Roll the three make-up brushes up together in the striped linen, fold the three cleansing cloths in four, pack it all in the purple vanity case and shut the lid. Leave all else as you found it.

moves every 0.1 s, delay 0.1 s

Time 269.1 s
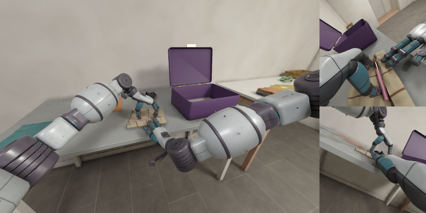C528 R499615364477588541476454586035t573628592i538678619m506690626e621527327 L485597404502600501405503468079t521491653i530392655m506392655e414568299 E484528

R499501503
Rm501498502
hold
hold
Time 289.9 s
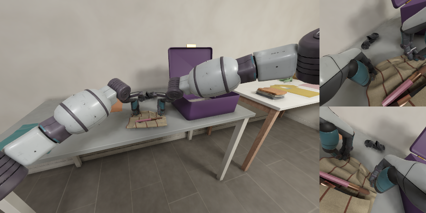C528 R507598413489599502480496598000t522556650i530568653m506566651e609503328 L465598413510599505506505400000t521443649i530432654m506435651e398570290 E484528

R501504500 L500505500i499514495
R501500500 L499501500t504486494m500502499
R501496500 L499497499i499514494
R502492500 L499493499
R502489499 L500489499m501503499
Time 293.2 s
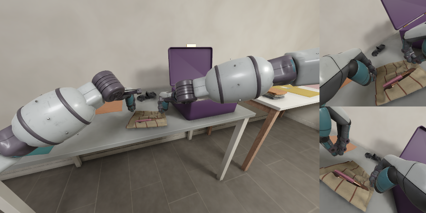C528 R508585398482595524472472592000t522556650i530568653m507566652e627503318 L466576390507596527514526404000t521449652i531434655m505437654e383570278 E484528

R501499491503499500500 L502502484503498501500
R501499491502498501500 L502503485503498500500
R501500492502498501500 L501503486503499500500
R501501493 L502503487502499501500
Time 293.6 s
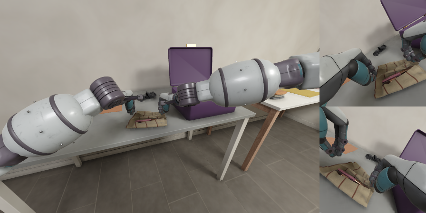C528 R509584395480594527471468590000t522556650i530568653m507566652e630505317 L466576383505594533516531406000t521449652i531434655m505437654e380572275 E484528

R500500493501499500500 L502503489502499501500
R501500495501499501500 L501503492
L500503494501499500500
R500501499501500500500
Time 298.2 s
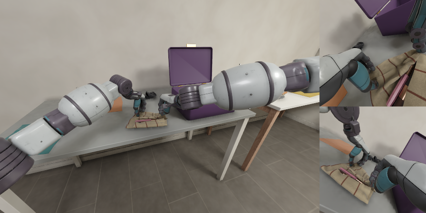C528 R509584392479593529470466589000t522556650i530568653m507566652e632507315 L471596414501600503469503405038t521471653i530413655m505413655e402564294 E484528

L500503501
L500503500
L500504500
L500504500
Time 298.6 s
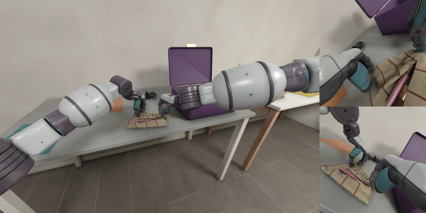C528 R509584392479593529470466589000t522556650i530568653m507566652e632507315 L471597414501600503469503405038t521471653i530413655m505413655e402565294 E484528

L500504500
hold
Lt501499500i500502500
L500505500t501495499i499505499m500502499
L500504500501500500500t501488498i499509498m501504499
Lt502480495i500513496m501507498
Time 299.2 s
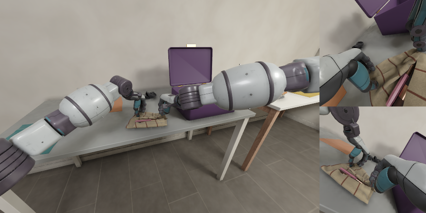C528 R509584392479593529470466589000t522556650i530568653m507566652e632507316 L471597415501600503469503405036t521470653i530415655m505413654e402565294 E484528

Lt502477494i500514496m500508498
L500503500t502482495i500511497m500507498
L500502500501500499500i500507498m500505499
L500502500i500506499m500505499
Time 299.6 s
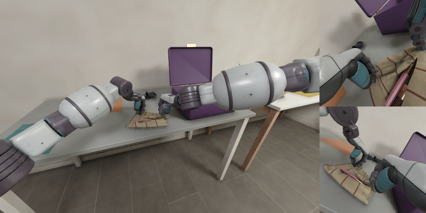C528 R509584392479593529470466589000t522556650i530568653m507566652e632507315 L471598414500600504468504405002t523448648i530430651m506422652e402566293 E484528

L499503500t501493498i500507499m500504500
L500504500m500503500
L500505500500500500500t501491497i499509498m500503500
L500505500501500500500t501492498m500503500
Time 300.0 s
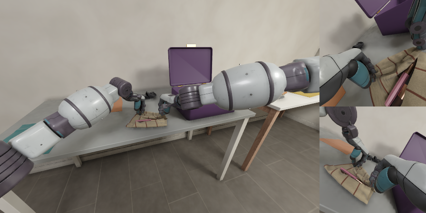C528 R509584392479593529470465589000t522556650i530568653m507566652e632507315 L471598415502600505469505405000t523448649i530430652m506427652e401567293 E484528

Lt501489497i500510497m500503500
L499505500i500510497m500503500
L499505500500500500500t502487495i500512496m500503499
Lt501487495i499513496m500503500
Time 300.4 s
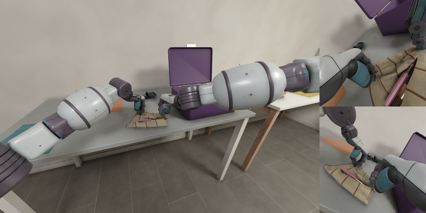C528 R509584392479593529470465589000t522556650i530568653m507566652e632507316 L471598415502600506469507405000t523447650i530430653m506431652e400567293 E484528

L500504500t501486495
L500504500500500501500m500502500
Lt502484494i500514495m500503499
hold
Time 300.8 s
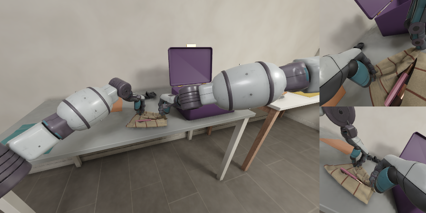C528 R509584392479593529470465589000t522556650i530568653m507566652e632507316 L471598414502600507469507405000t522447650i529430654m506433652e400567292 E484528

Li500515494
hold
Lm500502500
Lt501484494
hold
Li499516494
Lt501483493
Lm500502499
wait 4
Li498516494
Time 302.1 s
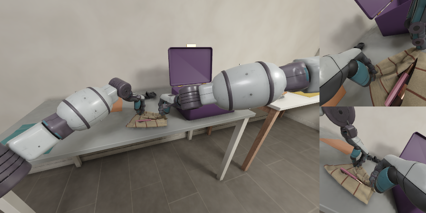C528 R509584392479593529470466589000t522556650i530568653m507566652e632507316 L471598415502600507469508405000t521446650i531431654m506435652e400567292 E484528

hold
Li499516494
Lt504483493m501503499
hold
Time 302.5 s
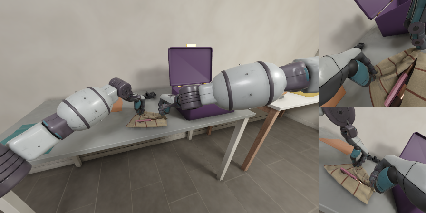C528 R509584392479593529470465589000t522556650i530568653m507566652e632507316 L471598415502600507469508405000t521447650i530431654m505435652e400568292 E484528

hold
hold
Lt503482493
hold
hold
hold
Li498517493
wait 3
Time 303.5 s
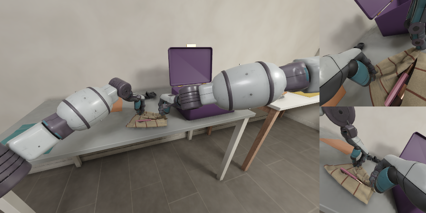C528 R509584392479593529470465589000t522556650i530568653m507566652e632507316 L472598415502600507469508405000t520446651i529431654m506434652e400567292 E484528

hold
hold
hold
hold
hold
Lm500504498
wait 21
L499499500
L499497500
L498492498
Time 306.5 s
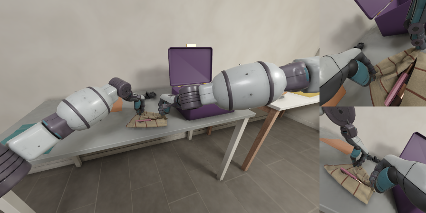C528 R509584392479593529470466589000t522556650i530568653m507566652e632507315 L471597414502600507469507405000t520447651i529431654m506435652e400567292 E484528

L498487496
L498483495500499500500
L498484494501498499500
L497485492501497499500
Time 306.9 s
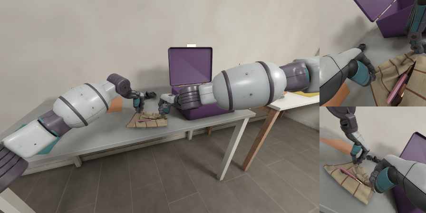C528 R509584392479593529470466589000t522556650i530568653m507566652e632507315 L471592413502600507470507405000t520447651i529431654m506435652e399565292 E484528

L496486491501496499500
L497486490502496498500
L497488490502497498500
L497489489502497499500
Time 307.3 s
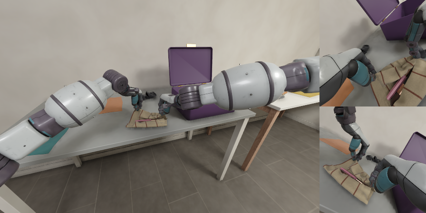C528 R509584392479593529470466589000t522556650i530568653m507566652e632507315 L469586409504599510475511404000t520447651i529431654m506435652e395564290 E484528

L498490488502496499500e489496493
L498490487502495498500
L497490487502495498500
L498491486502495498500
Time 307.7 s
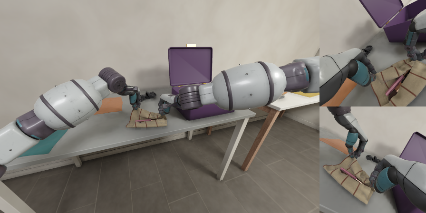C528 R509584392479593529470466589000t522556650i530568653m507566652e632507315 L468581404505599514481514403000t520447651i529431654m506435652e390564286 E484528

L497492485503495499500
L498493484503495499500
L499495484502495498500
L499497484502495498500
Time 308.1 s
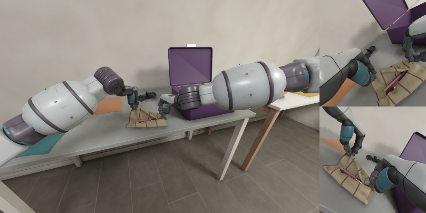C528 R509584392479593529470466589000t522556650i530568653m507566652e632507315 L468578398506598519489519402000t521447651i529431654m506435652e386565282 E484528

L499499484503495499500
L499501483503494499500
L499501483503494499500e490505490
L500501483504495499500e491504491
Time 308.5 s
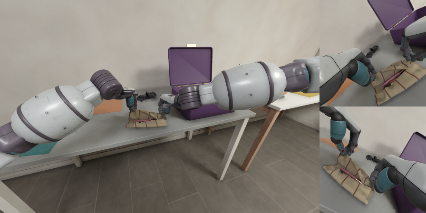C528 R509584392479593529470466589000t522556650i530568653m507566652e632507315 L467578391506597523498524403000t521447651i529431654m506435652e382568278 E484528

L500501484504495499500
L500503485503496499500
L501503486502496499500
L501503489501497499500
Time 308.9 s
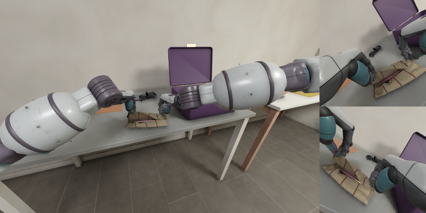C528 R509584392479593529470466589000t522556650i530568653m507566652e632507315 L467578384506595529504529404000t521447651i529431654m506435652e379570275 E484528

L500502492501498500500
hold
hold
L500500500
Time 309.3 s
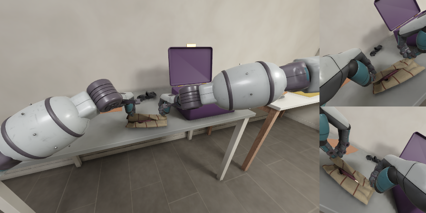C528 R509584392479593529470466589000t522556650i530568653m507566652e632507315 L467578381506595531507531405000t521447651i529431654m506435652e378572273 E484528

hold
hold
R500500498 L500501497501499500500
R500500495 L500502494
R501501492 L501503491502498500500
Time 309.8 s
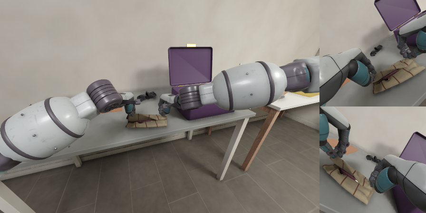C528 R509584391479593529470466589000t522556650i530568653m507566652e632507315 L467579381505595532508531405000t521447651i529431654m506435652e378572273 E484528

R502501491501500501500 L501503490502497500500
R502502490 L501504489502497500500
R502502490501500500500 L501504489503497500500e496503494
R501502491501500500500 L501505488503498500500
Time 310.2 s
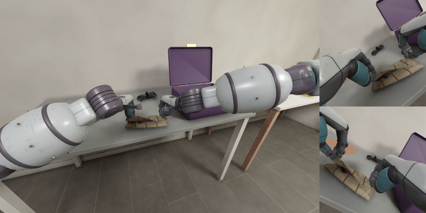C528 R510585387478593530470464589000t522556650i530568653m507566652e634508314 L468580377504594535511534407000t521447651i529431654m506435652e377575271 E484528

R501502490501500500500 L500505489502498500500
R502503490501500501500 L500505490502497500500
R502503491502500501500 L501505490502497500500
R502504491502500501500 L502506490502498500500
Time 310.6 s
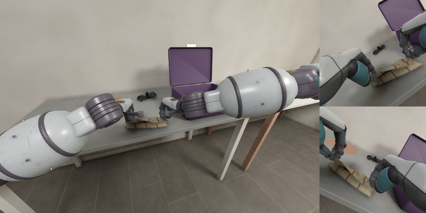C528 R511586383478592532470462588000t522556650i530568653m507566652e636510313 L468582372503592539515538409000t521447651i529431654m506435652e376577268 E484528

R502503491502500501500 L501507490502498501500
R502503490502500501500 L501508490503498501500
R502504490502500500500 L501507491503498500500
R502505492502500500500 L501507492502499500500
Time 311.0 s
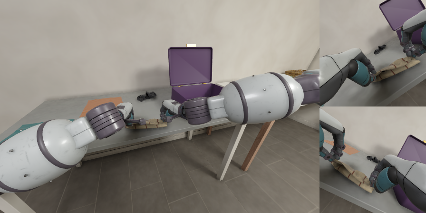C528 R511587380477591535471459587000t522556650i530568653m507566652e639512312 L468585368501591542517541411000t521447651i529431654m506435652e376580266 E484528

R501505493502500501500 L501507493501499501500
R501504495 L501506495501499501500
R501502496501500500500 L501504496501499500500
L500502498501499500500e499499499
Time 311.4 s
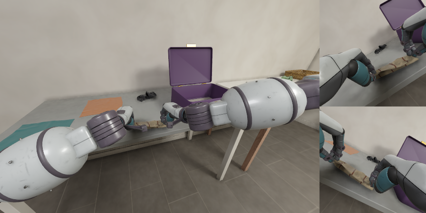C528 R512589377476590537471457586000t522556650i530568653m507566652e640515311 L469587365500590544518543412000t521447651i529431654m506435652e375583264 E484528

hold
hold
R500501500 L500500500
hold
hold
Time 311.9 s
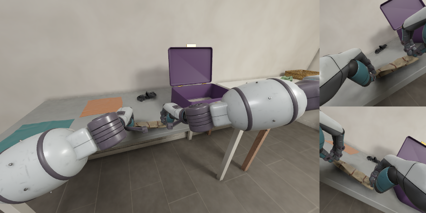C528 R512589377476590537471457585000t522556650i530568653m507566652e640515311 L469588365500589545519544412000t521447651i529431654m506435652e375583264 E484528

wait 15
R500502499 L500502500
R500504499 L500504500
R500506499 L500507500499500500500
R501507499499500500500 L500508500
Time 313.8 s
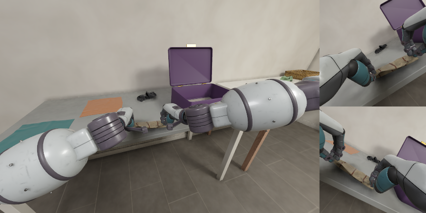C528 R512590376476590538471457585000t522556650i530568653m507566652e640515312 L469588365500589545519544412000t521447651i529431654m506435652e375583264 E484528

R501508498 L500509499498500500500
R501507498499500499500 L500509499
R500507498499500499500 L500508499499500499500
R500506499 L499507500499501499500
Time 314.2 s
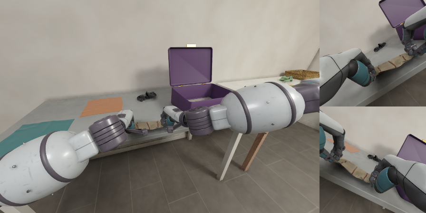C528 R512593376477590536471458586000t522556650i530568653m507566652e640516312 L469592365500590543519542411000t521447651i529431654m506435652e375585263 E484528

R500505499 L499505500
R500503499499500500500 L500504500499500500500
R500502499
hold
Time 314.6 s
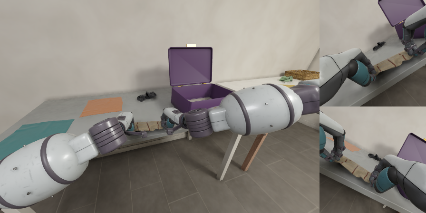C528 R512595375477591535471459586000t522556650i530568653m507566652e640517313 L469595365501591542518541411000t521447651i529431654m506435652e375586262 E484528

hold
hold
R500499499t502511496i500489496m500498500 L500499499t503485494i500515494m500502499
R500498499t501499500i500499499m499505501 L500498498t502498499i501504498m500495501
R500497498t500484503i500509501m499513502 L500497498t501513502i501492500m500487502
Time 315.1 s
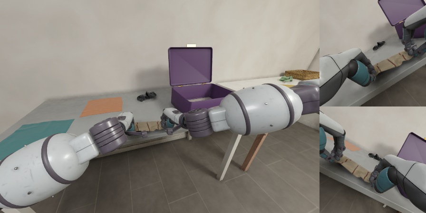C528 R512595375477591535471459587000t522556650i530568653m507566652e640517312 L469595365501591541518540410000t521447651i529431654m506435652e375586263 E484528

R501497498t500479503i500512501m499515502 L500497498t501518502i500488500m500485502
R501497499i500511502 L500497499t501519502i500487500
R500497499i500506501m500504501 L500497499t500510501i500493501e498495502
R500497499 L501497499t500503500i500498500
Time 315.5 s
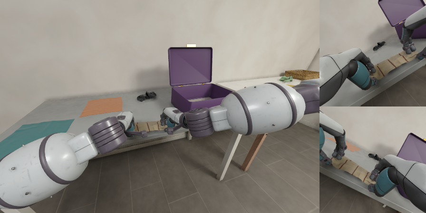C528 R513594374477591535471459586022t522537653i530579655m505580654e640517312 L469593364501591541518540410022t522463653i530421654m506420654e375585263 E484528

R500497499 L500497499
R500496499 L500497499i500501500
R500497498 L500497499
hold
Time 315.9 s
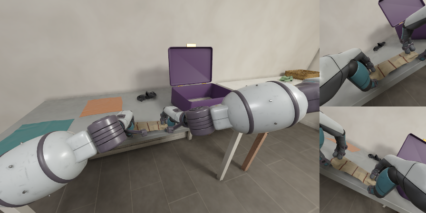C528 R513592374477591535471459587026t522535653i530581655m505581655e641516311 L469592363501591541519540410027t522466653i530419654m506419654e375584263 E484528

hold
hold
R500495501497500499500t500498501i500502500m500502500 L500495501497500500500t500502500i500498500m500498500
R499489502493501498500 L500489502492500499500
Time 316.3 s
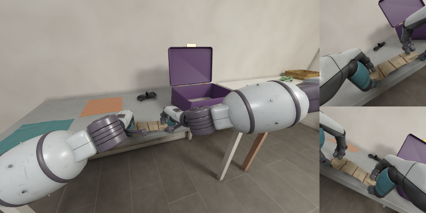C528 R513592373477591535471459587026t522535653i530581655m505581655e641516311 L469591363501591541519540410027t522466653i530419655m506419654e375584263 E484528

R499484503489501496500 L499484503488500498500
R499483504487501495500 L499482505485500497500
R498482507486501495500 L499483509485500497500
R498484511485501495500 L498485512486500498500e510479519
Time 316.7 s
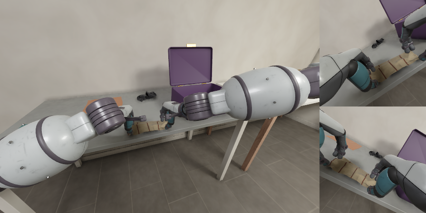C528 R513587374482596522470473592030t522533654i530583655m505583655e638506311 L469586364503596527519525405030t522468653i530417655m505417654e377578269 E484528

R497487514486501496500 L497488515487500498500
R497489515488501497500 L497490516489500498500
R498493513491501497500 L498494515491500498500
R499495511494501498500 L498496512494500499500
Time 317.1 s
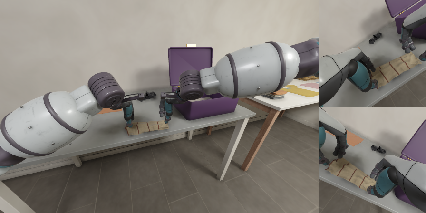C528 R512581378488599503471493595030t522533654i530583655m505583655e630495312 L468581369507599508520506402031t522468653i530417655m505417654e381571276 E484528

R499498506 L498498507497500499500
R500499502499500500500
hold
hold
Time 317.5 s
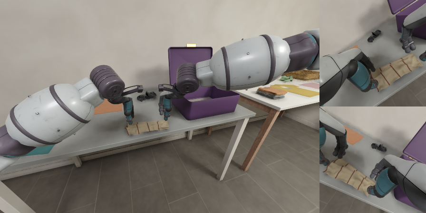C528 R511580381490599497471500596030t522533654i530583655m505583655e627493313 L467580372509600501520500402031t522468653i530417655m505417654e383569279 E484528

R496501504 L499500504501500500500t500502500i500498500m500498500
R492501508501501501500 L498501508502501499500t500505500i500494500m500494500
R488501511501502502500e492504508 L496502513502501498500t500508500i500491500m500491500
R486501513501502503500e491505509 L494503514503501497500t500508500i500492500m500492500
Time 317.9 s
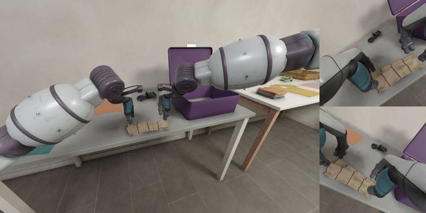C528 R510580383489599498472499596030t522533654i530583655m505583655e625493314 L467580374509600503519501402035t521469653i530415655m505414654e383570279 E484528

R486502513502502504500 L495504514503502497500
R487503510502503504500 L496505511503502497500
R489503508502503503500 L497506508504502497500
R491504506502502503500 L498506505504502498500
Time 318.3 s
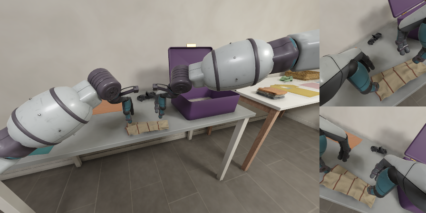C528 R504581388484599500475496597030t522533654i530583655m505583655e621495318 L465582379513599506517504402050t521477653i530407655m505407654e383572277 E484528

R493505503501501503500 L499508503502501498500
R495506501501501503500 L500509501
R497509500 L500511500e497503496
R498512500 L500511500501500500500
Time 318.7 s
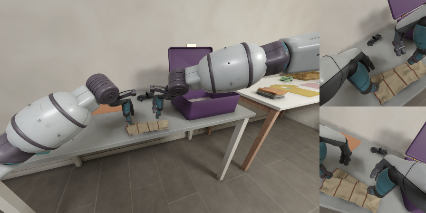C528 R500583389480598502478493597030t522533654i530583655m505583655e619496320 L465585381516598509516507401050t521477653i530407655m505407654e382575275 E484528

R498511500 L499508500
R499508500 L500507500
R500504499 L500504500
R500502499
